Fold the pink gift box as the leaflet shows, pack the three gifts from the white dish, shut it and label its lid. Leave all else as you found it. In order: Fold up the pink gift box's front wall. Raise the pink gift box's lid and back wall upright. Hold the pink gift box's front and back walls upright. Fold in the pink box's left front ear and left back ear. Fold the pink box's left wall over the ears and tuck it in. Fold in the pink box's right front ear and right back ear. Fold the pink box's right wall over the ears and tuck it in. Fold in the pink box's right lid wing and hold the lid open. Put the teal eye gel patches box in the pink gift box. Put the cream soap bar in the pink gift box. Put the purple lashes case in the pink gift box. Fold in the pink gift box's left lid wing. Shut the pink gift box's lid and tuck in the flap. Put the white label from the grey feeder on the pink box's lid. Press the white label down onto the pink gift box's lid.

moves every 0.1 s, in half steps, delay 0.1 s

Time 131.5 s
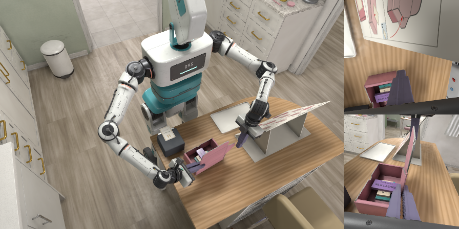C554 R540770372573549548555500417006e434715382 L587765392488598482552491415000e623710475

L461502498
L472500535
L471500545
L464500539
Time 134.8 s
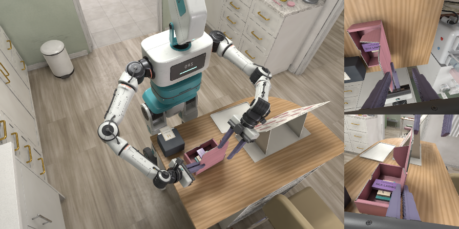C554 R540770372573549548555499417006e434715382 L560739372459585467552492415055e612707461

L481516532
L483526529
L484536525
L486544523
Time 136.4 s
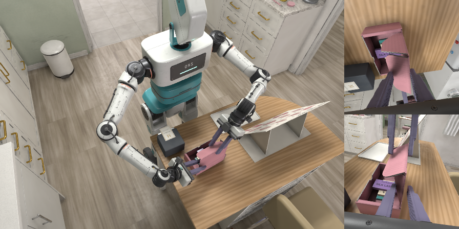C554 R540770372574550545553499415039e432715383 L553755385459585467552492415043e617718470

R490500514
R487500516
R484500515
R479500510500500500526
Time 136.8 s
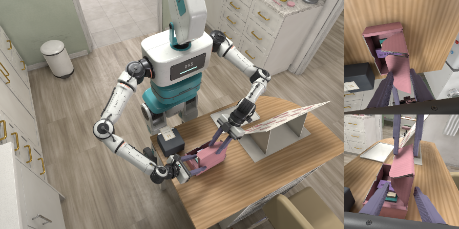C554 R538770375574550545552499415064e428714384 L553755385459585467552492415043e617718470

R469496495
R458494479500500500532
R445498475
R440508480500500500517
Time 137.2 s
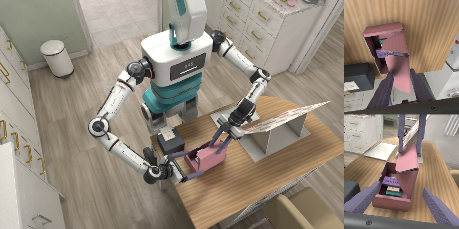C554 R530769373574550545552499415117e424713386 L553755385459585467552492415043e617718470

R450526494
R465542508
R480542514
R492534514
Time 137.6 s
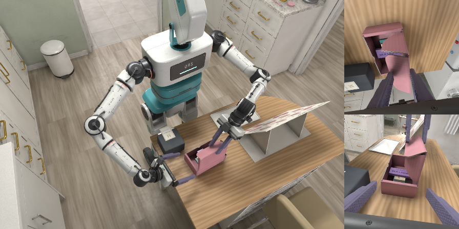C554 R520776373574550545552499415128e418714389 L553755385459585467552492415043e617718470

R499520508
hold
hold
hold
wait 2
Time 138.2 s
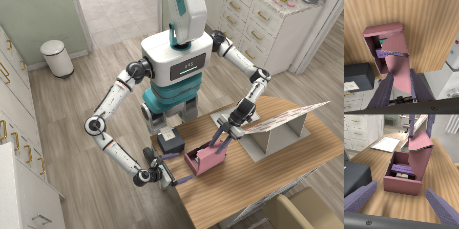C554 R519779374574550545552499415128e418715390 L553755385459585467552492415043e617718470

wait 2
R519508505502500502500
R537518512502502502500
R546526521
R547530526e527514489
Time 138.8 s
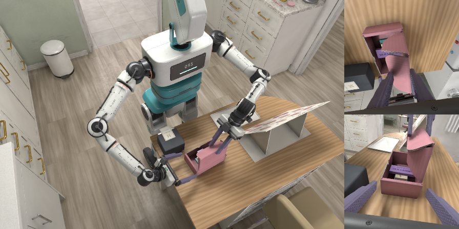C554 R525782376574550545551501414128e420717389 L553755385459585467552492415043e617718470

R541526524
R531520517
R516512509
hold
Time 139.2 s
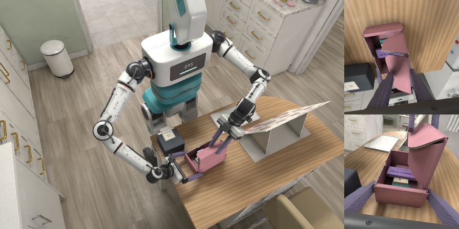C554 R533787381574550545552501414128e426720387 L553755385459585467552492415043e617718470

hold
R500500500500500500485
hold
hold
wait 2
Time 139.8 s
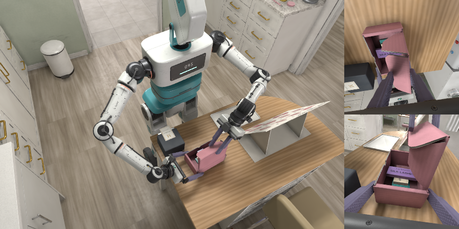C554 R533787381574550545551500414125e426720387 L553755385459585467552492415043e617718470

hold
L500502500
L497508509500502500500
L493516517
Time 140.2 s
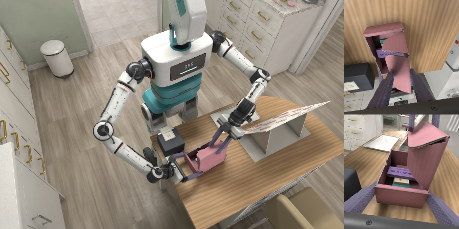C554 R533787381574550545551500414116e426720387 L553756385459585467552492415043e617718470

L488526526498502498500
L485532531
L487536529497500496500
L486538525497500496500
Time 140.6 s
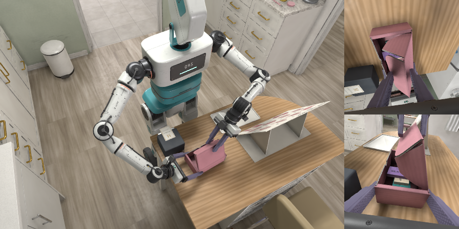C554 R533787381574550545551500414116e426720387 L550760391459585466551491415043e618721473

L489536520495500497500
L491534518
L492532514498500498500
L493530509
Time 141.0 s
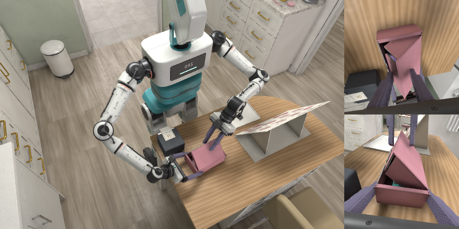C554 R533787381574550545551500414116e426720387 L547767395461584463551486415043e619726477

L495526507e501504506
L495520509
L492510515
L488502522
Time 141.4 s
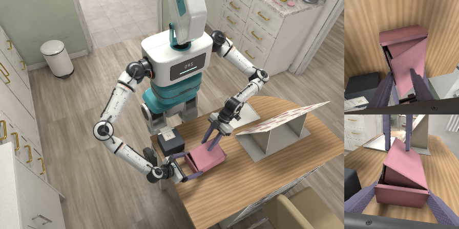C554 R533787381574550545551500414116e426720387 L546771397461584462551485415044e620727479

L484500527
L483504529504502501500
L484516525
L491524516504500501500
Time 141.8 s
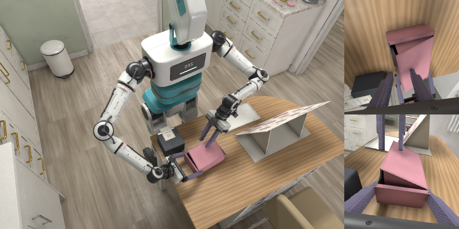C554 R533787381574550546552501415116e426720387 L543771402461584463551486415043e620728481

L495530509
L497532505502500502500
L498530502
L498530502
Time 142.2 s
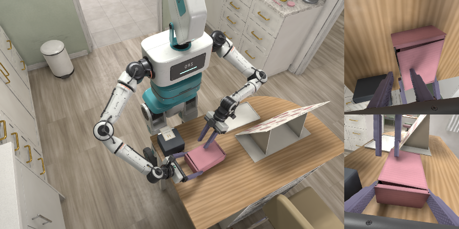C554 R533787381574550545552501415116e426720387 L542777403460584464551487415043e620731482

L498524502
hold
hold
R501500496500502500512 L500492502
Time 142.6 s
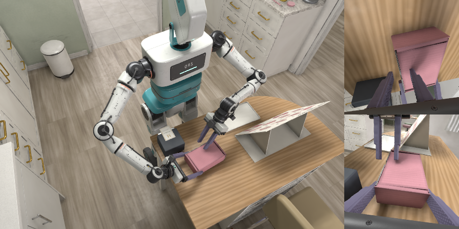C554 R533787381574550545552500415116e426720387 L542779403460584463551487415043e619732483

L504472499502500498500
L523450490496498489500
R498498500 L546440482492496479497e515452483
R489486494498500502500 L567440476483496474500e524450498
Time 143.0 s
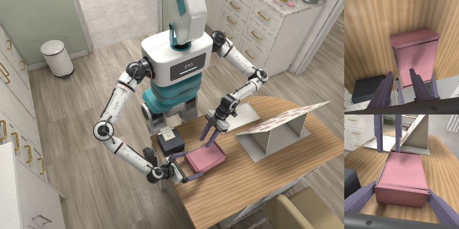C554 R533787381574550545551500414128e426720387 L546772402466586462551483416042e620729481

R475472484497500505500 L581446476473496474480
R461454476491500508500 L594458478459498483500
R455438471480500512494 L598468481446502493485
R453424472457504522500 L595476486445506499500
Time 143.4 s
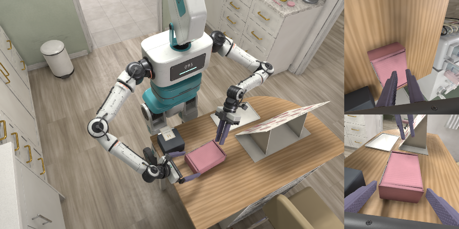C554 R526779376572556541551498414128e421715388 L565761397480577440548455425013e627722488

R459418476438506527474 L583478488449506499492
R493436495436506517500 L561482492461504498500
R527460516442504508500e489466506 L543490493474502500500
R547476528449500501477e511480492 L531494493482502499500
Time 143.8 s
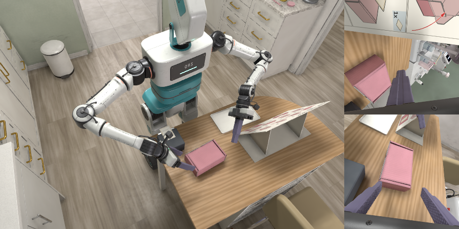C554 R522764374564577508550468419102e409701393 L581757395477554419545432443000e632723514

R561484536455498496500 L516496497
R570492541458496491479 L504498499498500500500
R574496542458496489500
R576494544458496489490
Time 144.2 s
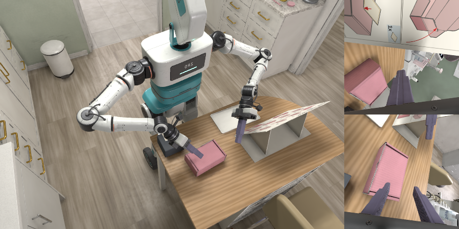C554 R536761382567573483549440437061e415699389 L584756394477549416545428446000e632723519

R570492539462498490500
R556492529468500491500
R533494517481500493500
hold
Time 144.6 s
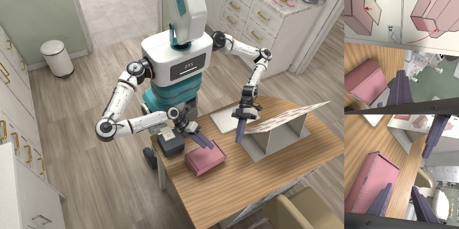C554 R549759390571561467545423455050e432709382 L584756394477549416545428446000e632723519

hold
hold
hold
B498500499
R500500500 B491500491
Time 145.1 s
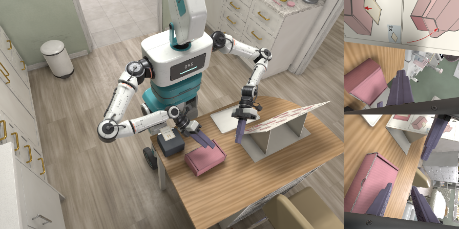C554 R550759390572561466545422456050e434710381 L584756394477549416545428446000e632723519

B478500479
L496498503 B464501467
L494496503 B453502457
R496498503 B446503449
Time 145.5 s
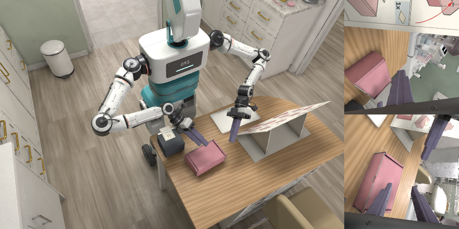C554 R539759395570561462542422454050e423710393 L573756397472549417542429444000e629723519

R498500500 L500500500 B442503445
L500500500 B441503444
B443503447
B449502452
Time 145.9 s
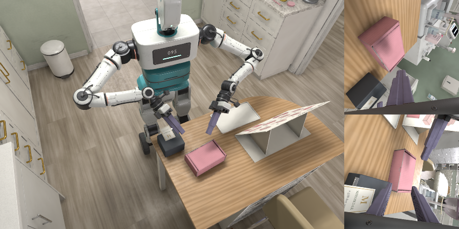C554 R510759413563561451534422447050e395710430 L544756409459549423532428438000e619723520

B458502460
B469501471
B483500483
R504502497 L504502499
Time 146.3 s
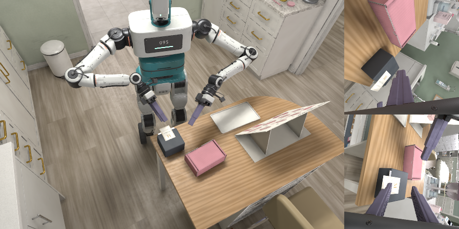C554 R491759430556560443527422444050e379710462 L524756422450549429524428435000e612723522

hold
hold
hold
hold
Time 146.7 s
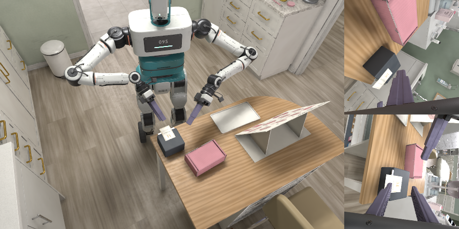C554 R490759431555561443527422443050e378710463 L523756422449549429523428434000e612723522

hold
hold
hold
R500520502 L515500483500496500500
R503540504500498500500e500540512 L533502466500494500500
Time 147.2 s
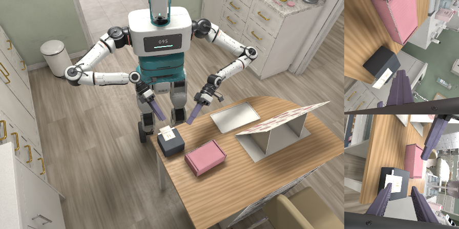C554 R490759431555561443527422443050e378710463 L523756423449549429523428434000e612723522

R509538503e499580529 L536504461500494500500
R506528499498498500500e498606549 L534502464500494500500
R504524497e503616564 L535500466500494500500
R501526494e511614575 L538502461500492500500
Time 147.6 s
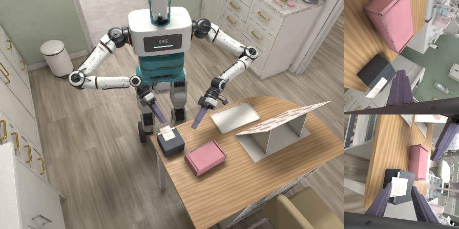C554 R491767431556561443528422444050e378726469 L530757415452549427526429435000e612722521

R499528484e514584560 L551504445500490500500
R505526479e516548532 L567506430500488500500
R508520478e516524511 L569504427500486500500
R509514484e511512502 L564504434500488500500
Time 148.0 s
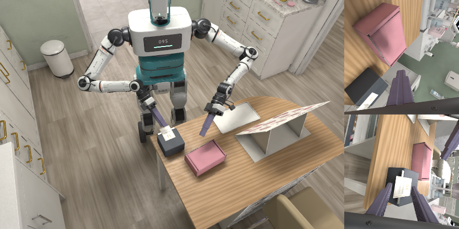C554 R491772428556561443528422444050e381744481 L541757403457549424531429437000e611720517

R505506493e506504499 L552502449498490498500
R502502498e502500500 L538502463498492498500
L521502480500494500500
hold
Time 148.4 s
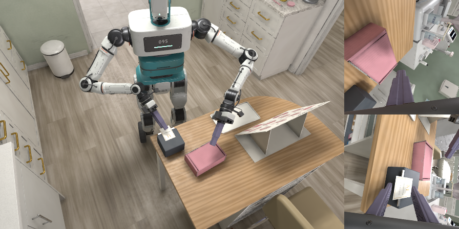C554 R492774426556560443528422444050e382745481 L553758391463548421535428440000e609719513

hold
R500500502500500500460
R500500500500500500460
R500500500500500500460
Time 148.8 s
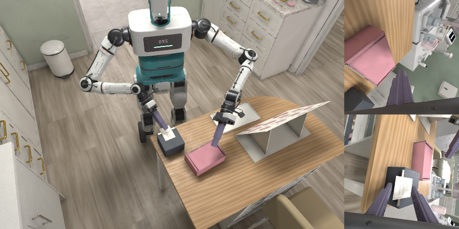C554 R492774426556560443528422444050e382745481 L554758390464548420536428440000e609720512

R500500500500500500460
R500500500500500500474
R500500500
hold
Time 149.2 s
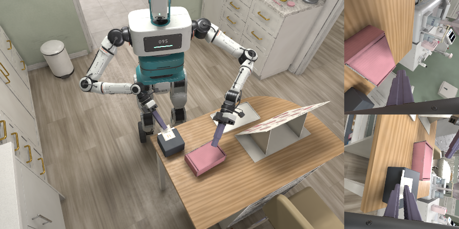C554 R492774426556560443528422444010e382745481 L554758390464548420536428440000e609720512

hold
hold
R497494507
R492488514
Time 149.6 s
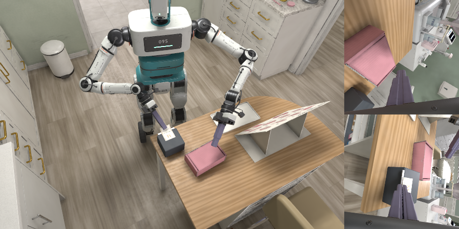C554 R492774426556560443528422444000e382745481 L554758390464548420536428440000e609720512

R489480520
R490472522
R492460515
R497450507
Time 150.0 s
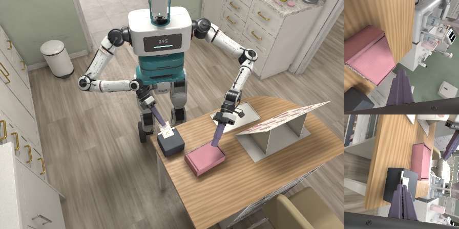C554 R490770430556560443528422444000e380744482 L554758390464548420536428440000e609720512

R498466502
hold
hold
hold
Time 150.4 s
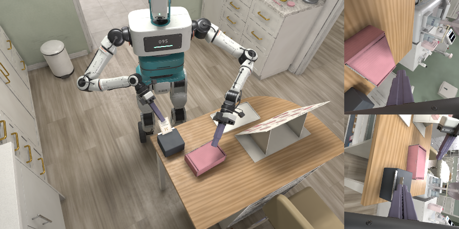C554 R490763431556560443528422444000e380742480 L554758390464548420536428440000e609720512

R521496482
R543492464
R564488448500498500500
R576488436500496500500
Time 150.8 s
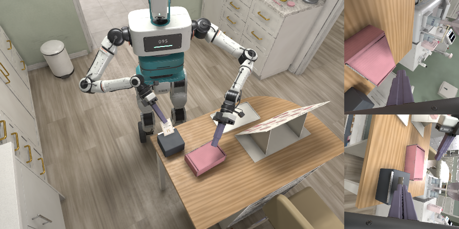C554 R495762427556560443528422444000e386743476 L554758390464548420536428440000e609720512

R583490429500494500500
R589494426
R589500426500496498500
R584504431500496498500
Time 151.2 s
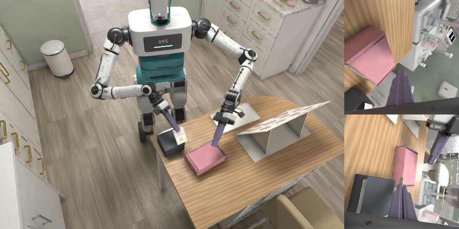C554 R513760412557561445530422445000e404743465 L554758390464549420536428440000e609720512

R576504434498496500500
R569504442498496500500
R560504449
R553504454500498498500
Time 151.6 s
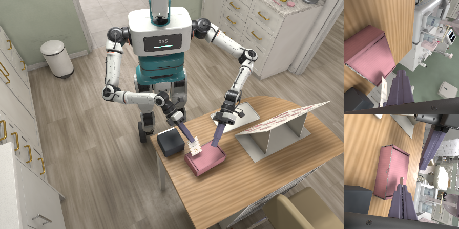C554 R530761397559561447531422446000e422738459 L554758390464549420536428440000e609720512

R544508462
R534516472500498500500 L500502498
R517522483 L492512487
R503526495 L483524474
